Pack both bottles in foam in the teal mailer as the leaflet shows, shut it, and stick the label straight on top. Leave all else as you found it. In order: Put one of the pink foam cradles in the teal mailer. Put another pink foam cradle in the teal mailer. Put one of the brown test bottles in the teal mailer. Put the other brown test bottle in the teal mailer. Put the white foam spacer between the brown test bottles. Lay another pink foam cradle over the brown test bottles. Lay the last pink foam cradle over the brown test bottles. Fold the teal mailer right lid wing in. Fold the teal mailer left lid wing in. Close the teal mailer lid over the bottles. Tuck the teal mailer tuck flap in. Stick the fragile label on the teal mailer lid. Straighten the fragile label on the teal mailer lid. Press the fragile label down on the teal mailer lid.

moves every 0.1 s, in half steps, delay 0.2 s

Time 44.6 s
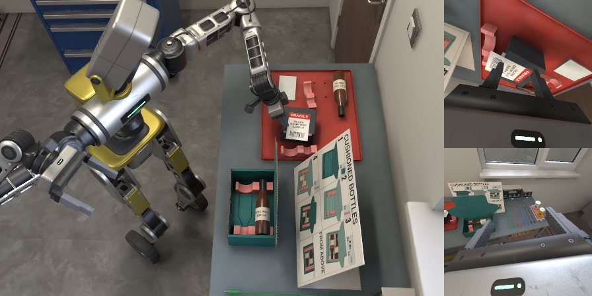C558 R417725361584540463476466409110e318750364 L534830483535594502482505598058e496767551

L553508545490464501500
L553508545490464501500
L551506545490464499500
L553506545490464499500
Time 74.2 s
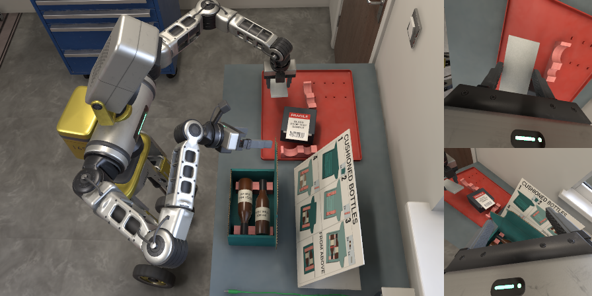C558 R505765420580555525557445439110e448751337 L524827510500600501600500506062e466768552

R486514516470474494500 L455476421466482507500
R486516516472474494500 L455476421466482507500
R486516516472474494500e500486504 L455474423466482509500
R486516516472474492500 L455472423466484511500
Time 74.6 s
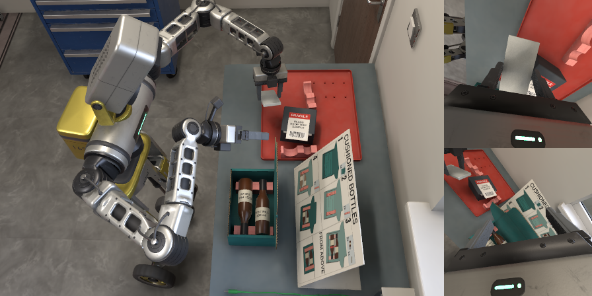C558 R502768424578557527563433461110e449749338 L516822495497598480598506517062e463768554

R486516516472474492460 L455472423466484510500
R486516516472474492460 L457472423466484513500
R486514516472474492460 L457472423468484512500
R486516516472474492460 L455472423468484512500
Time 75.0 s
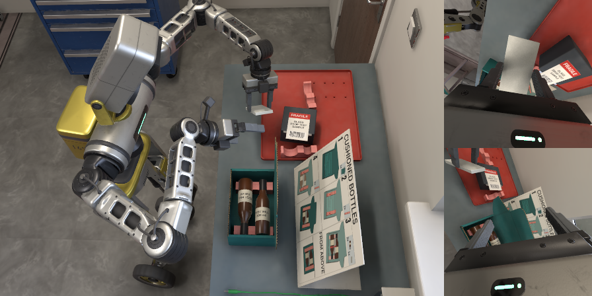C558 R499772427575559530563423492074e449747340 L505815476494588454594520527062e460769556

R486516516472474492468 L455470425466486513500
R486516516474474492500 L457470425466486513500
R486516516474474492500 L461472431470486512500
R486516516474474490500 L475482456480490508500
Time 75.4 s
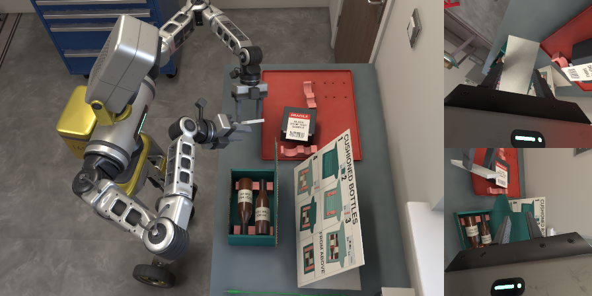C558 R496774431573561532558421517033e450745341 L497810462493576436589534530062e459770557

R486516516474472490500 L492492484
R486516516474472490500
R486514516474472490500
R486516516474472490500
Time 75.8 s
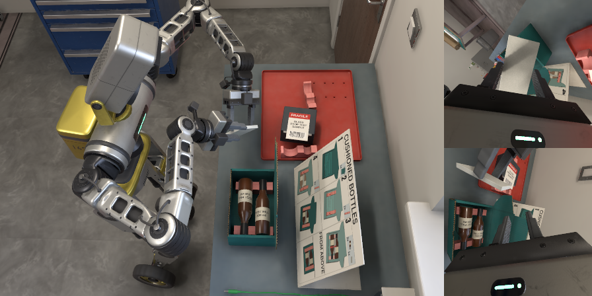C558 R493778434570562534547423543033e451744343 L493807454494568427586541531062e459770557

R486516516474474490500e502484512
R486516516474474490500e502482514 Le500494500
R486514516476472490500e502486512
R486514516476472490500
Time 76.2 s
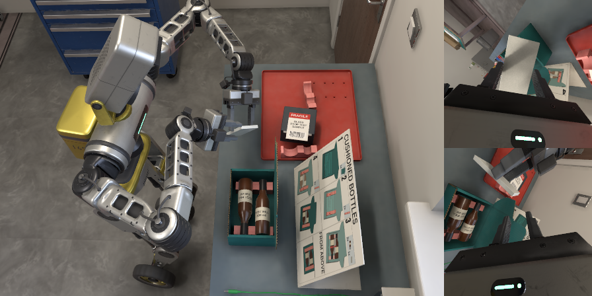C558 R490781437568564536530431566033e451741346 L493807454494568427586541531062e459770557

R486516516476472490500
R486518516476470490500
R486516514476472490500
R486514514476472490500
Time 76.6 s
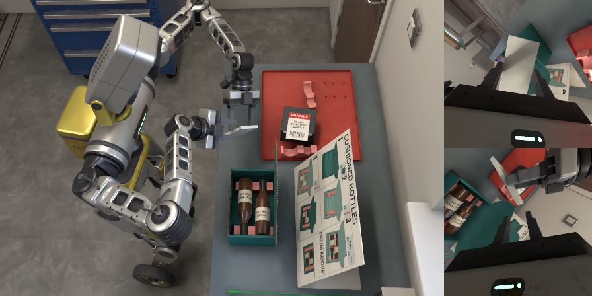C558 R487785441565566539507445583033e452739349 L493807454494568427586541531062e459770557

R486514516476474490500
R492510510484484494500
R498504504494494498500
hold
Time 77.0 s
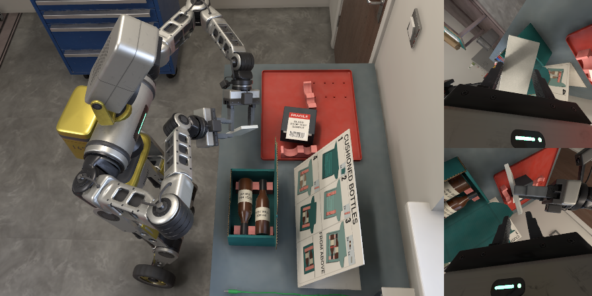C558 R485788444562568539489459590033e453736352 L493807454494568427586541531062e459770557

R500500498
R502502500
R518518510
R532536522
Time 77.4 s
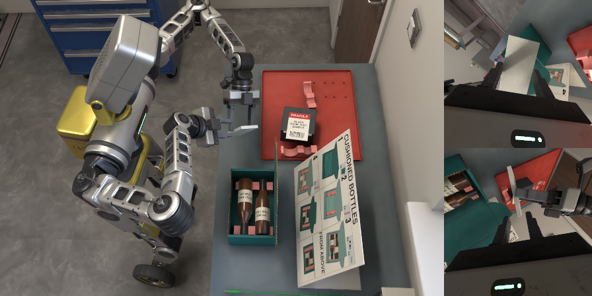C558 R485788444562568539488459590033e453736352 L493807454494568427586541531062e459770557

R536538523
R528530518
R516516510 L498500500
R506508504500500498475
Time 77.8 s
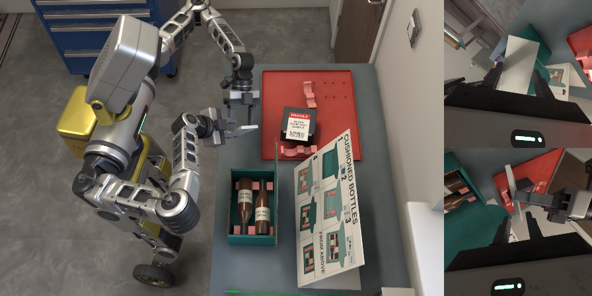C558 R491795448562568539488459590033e458741357 L493807454494568427586541531062e459770557

R502502502
R500502502
hold
hold
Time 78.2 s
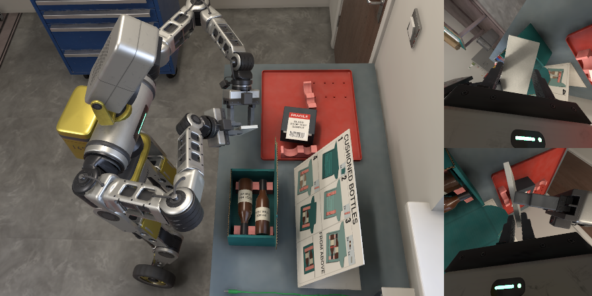C558 R492796449563568539488459590008e459742358 L493807454494568427586541531062e459770557

hold
R502500500500500500497 L500500500500500500523
hold
hold
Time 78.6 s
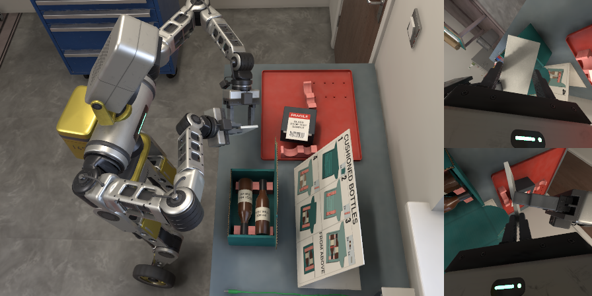C558 R492796449563568539488459590006e459742358 L493807455494568427586541531069e459770557

hold
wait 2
R502508482506508512500 L502478522
R503514466512518522500 L509462546502502500500
R505516460514524526500 L523472564512504496500
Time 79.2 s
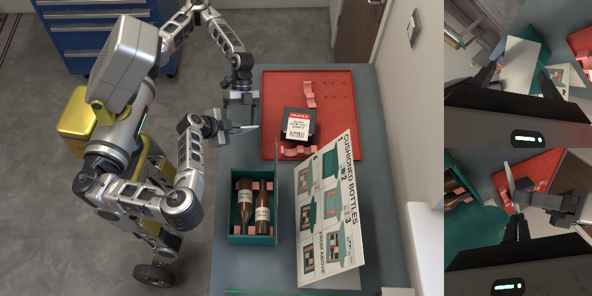C558 R493797449562568539489459590005e458743356 L492807455493568427586541531086e458769557

R507518460514524526500e486512466 L539496569522506494500
R507518460514524526500 L553518567530506492500
R507518460514524528500 L559534561534508489500
R505518460514522528500 L561542559536510487500
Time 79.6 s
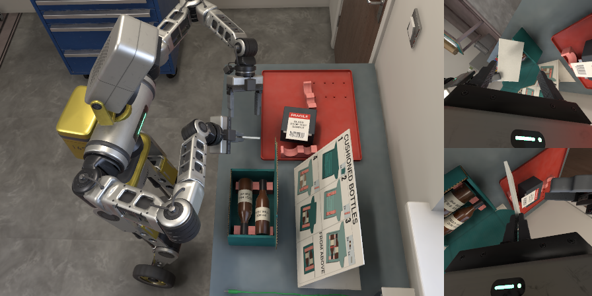C558 R494800440555575537513449585005e455746349 L499802469494576435588535532086e456767559

R505516460514522526500 L561544561538508487500
R505516460514524524500 L561544561538508489500
R505516460512526526500 L561542561538508489500
R505516460512526526500 L563542561538510489500
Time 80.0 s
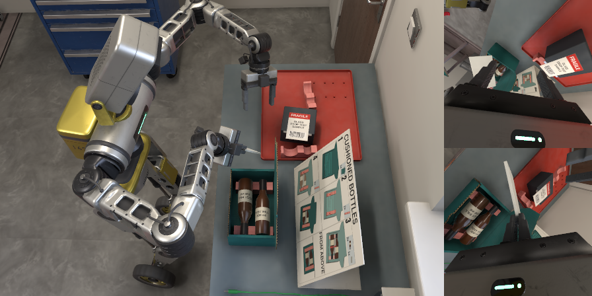C558 R495804432546581536537445575005e452751342 L511811482498590457592519534086e462768555

R505516460510524526500 L563540561538510489500
R505518460510524526500 L561540561538510491500
R507518460508526526500 L561538561538508491497e532496472
R505518460508528526500 L563538561538508493500
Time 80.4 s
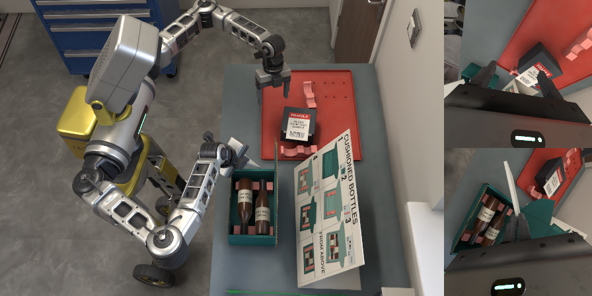C558 R496807423536586536560449561005e448754336 L524820495502599483595504530086e469769549

R505516460508528524500 L563536561538510493475
R505516460506526524500 L561538561538510495500
R505516460506526526500 L561536561538510495492
R505514460506528526500 L561536561538510495500
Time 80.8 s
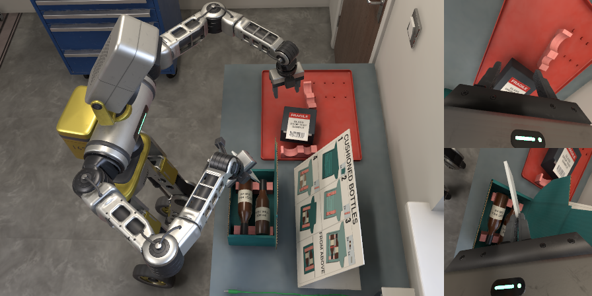C558 R498811413526590535581460542005e445757333 L539828510506599513597491522058e476769542

R505514460504528526500 L561536561538510495500
R505516460504528524500 L563536559538512495500
R505516460502528526500e496500496 L559532555536512495500
R505516460502528526500 L537520535522506496500
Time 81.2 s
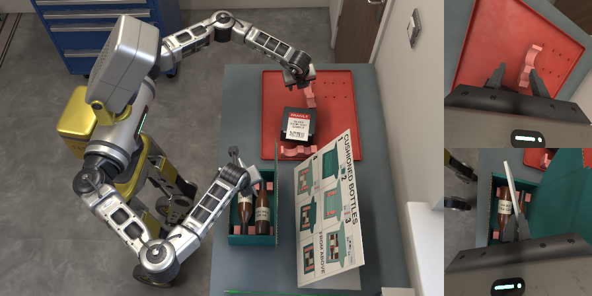C558 R499814406517592535593474525005e444759331 L550835521509593536598486513050e483772532

R505514462504526524500 L514508512508502498500
R505516462504526524500
R505514464502526524500
R504508478502516516500
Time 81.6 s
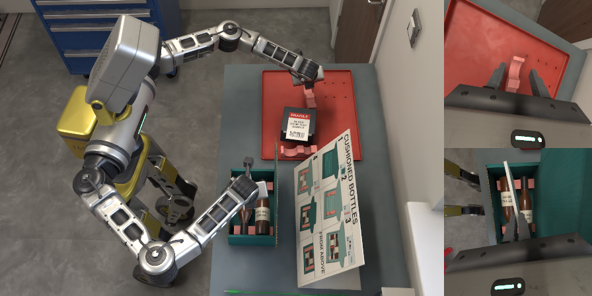C558 R500818396505593535600494502005e443760330 L557838527512587548598483507050e485773527

R500502492
R500500498
hold
R500504500
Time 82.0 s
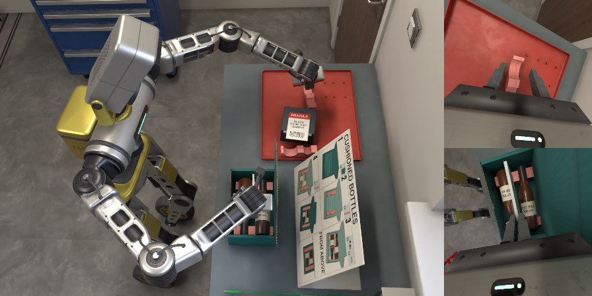C558 R500819393501593536600501495005e443761330 L557838527512587548598483507050e485773527

R500522500
R500542500500502502500 L500504502
R500554500 L502524514
R500558500500500500500 L506544526
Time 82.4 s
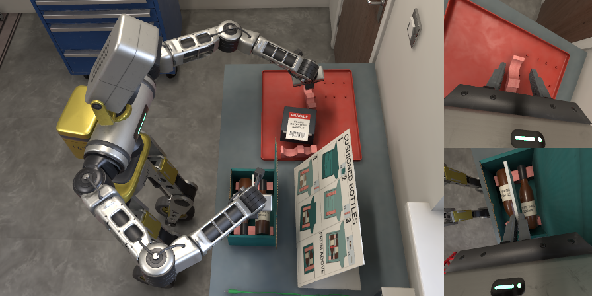C558 R500822393501593536600501495005e443763330 L557838527512587548598483507050e485773527

R500558500 L506552530
R502556500 L506548526
R500542500 L504538518
R500528500 L504524512
